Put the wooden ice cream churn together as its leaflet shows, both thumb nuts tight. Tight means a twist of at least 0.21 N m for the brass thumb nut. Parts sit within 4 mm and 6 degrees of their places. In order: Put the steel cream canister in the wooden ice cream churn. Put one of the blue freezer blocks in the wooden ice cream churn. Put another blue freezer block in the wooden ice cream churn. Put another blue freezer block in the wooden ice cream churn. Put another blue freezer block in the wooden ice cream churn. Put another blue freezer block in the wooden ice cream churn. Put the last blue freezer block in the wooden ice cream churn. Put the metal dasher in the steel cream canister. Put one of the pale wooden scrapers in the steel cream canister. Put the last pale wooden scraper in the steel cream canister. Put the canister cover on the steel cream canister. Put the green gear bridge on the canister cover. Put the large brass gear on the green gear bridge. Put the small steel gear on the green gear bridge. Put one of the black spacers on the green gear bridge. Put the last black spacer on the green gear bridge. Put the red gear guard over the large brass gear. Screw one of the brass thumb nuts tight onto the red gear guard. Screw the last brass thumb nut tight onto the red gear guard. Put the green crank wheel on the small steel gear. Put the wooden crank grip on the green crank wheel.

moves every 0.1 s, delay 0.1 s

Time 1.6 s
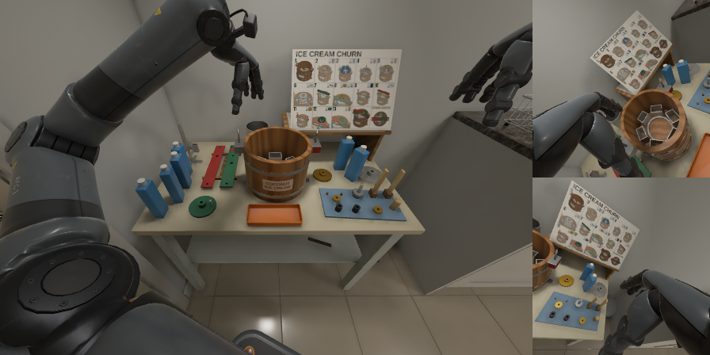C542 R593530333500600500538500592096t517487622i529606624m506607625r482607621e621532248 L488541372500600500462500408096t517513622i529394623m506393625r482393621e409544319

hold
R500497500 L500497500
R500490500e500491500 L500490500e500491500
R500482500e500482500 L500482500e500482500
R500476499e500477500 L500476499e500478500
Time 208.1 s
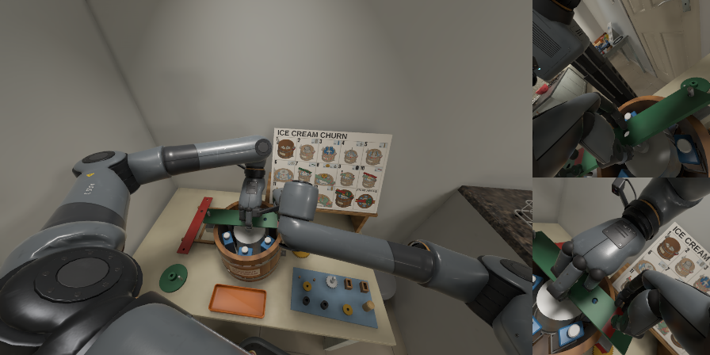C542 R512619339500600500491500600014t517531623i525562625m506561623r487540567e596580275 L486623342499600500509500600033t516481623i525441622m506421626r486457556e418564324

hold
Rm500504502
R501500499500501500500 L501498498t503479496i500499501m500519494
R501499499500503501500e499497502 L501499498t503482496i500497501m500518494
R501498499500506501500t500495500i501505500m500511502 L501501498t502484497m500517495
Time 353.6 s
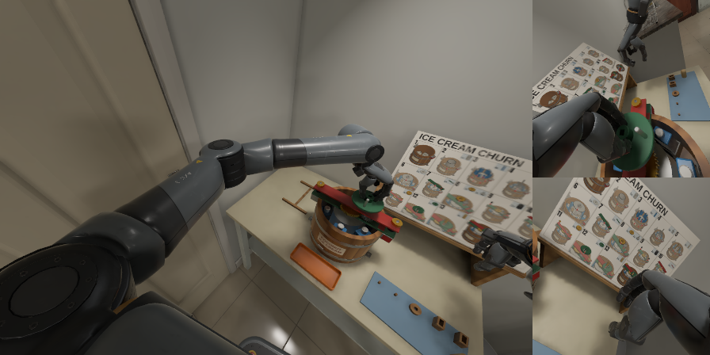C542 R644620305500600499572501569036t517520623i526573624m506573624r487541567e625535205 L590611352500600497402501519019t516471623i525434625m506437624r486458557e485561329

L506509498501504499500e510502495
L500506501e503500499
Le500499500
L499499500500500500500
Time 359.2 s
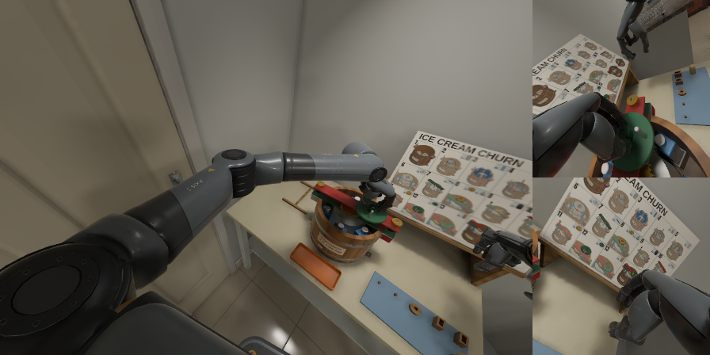C542 R644620305500600499572501569036t517520623i526573624m506573624r487541567e625535205 L593622351502600498400503509019t517471623i525434624m506438624r486457557e484565329

L500499500
hold
hold
hold
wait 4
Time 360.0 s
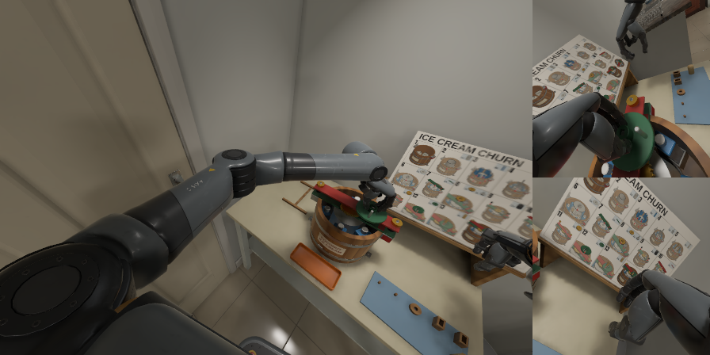C542 R644620305500600499572501569036t517520623i526573624m506573624r487541567e625535205 L593622351502600498400502509019t516472623i525434625m506437624r486457557e484565329

Lt502479493i499514496m500508496
L500501500t501490498i499507499m500504499
L499502500t500501500i500499500m500500501
L499502500m500499500
Lt500501500i500498500m500499500
Lt500502500i500498500m500498499
Lt500503500i500497500m500497500
Lt500507500i501494500m500491500r500502504
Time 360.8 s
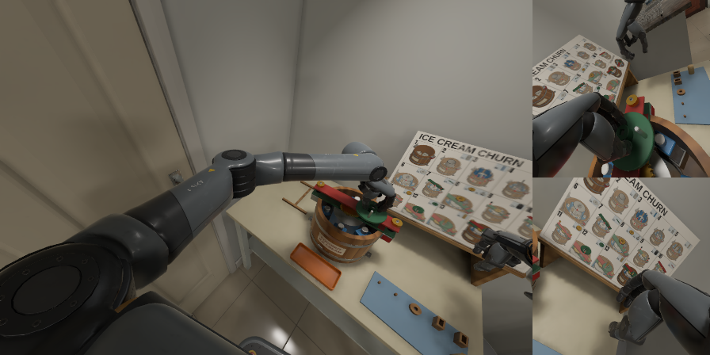C542 R644620305500600499572501569036t517520623i526573624m506573624r487541567e625535205 L593622351502600498400503509024t516474623i526431625m506435624r486457557e484565329

Lt501508500i500496500r500501505
Lt501508500i500498500m500495500r500501505
Lr500501505
L499496500r500501505
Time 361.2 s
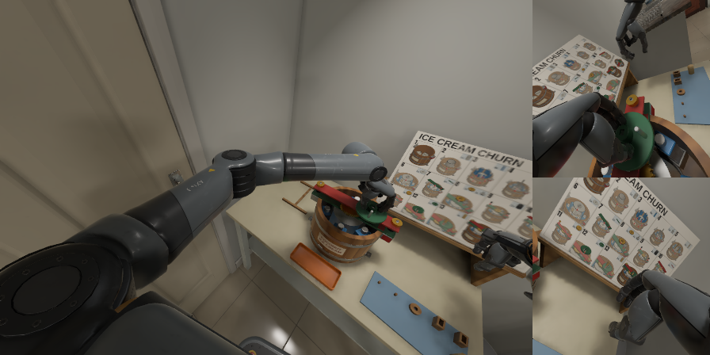C542 R644620305500600499572501569036t517520623i526573624m506573624r487541567e625535205 L593622351502600498400502509036t517480623i526427625m506427625r487458562e484565329

L499487500t500503501r500501504
L497480501500499500500t500499501
L493480503500498500500t500497500
L484487506500495500500
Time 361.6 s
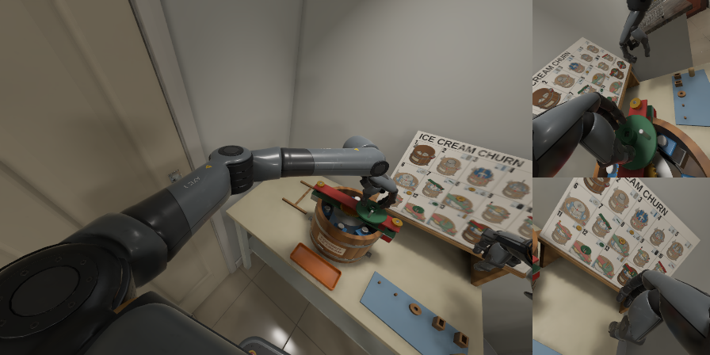C542 R644620305500600499572501569036t517520623i526573624m506573624r487541567e625535205 L591615351502600498400502508037t517481624i526427625m506427625r487459566e481563330

L472494510500492500500
L461499514500489500500e459496512
L454501517500487500500e453495510
L449501519499485500500
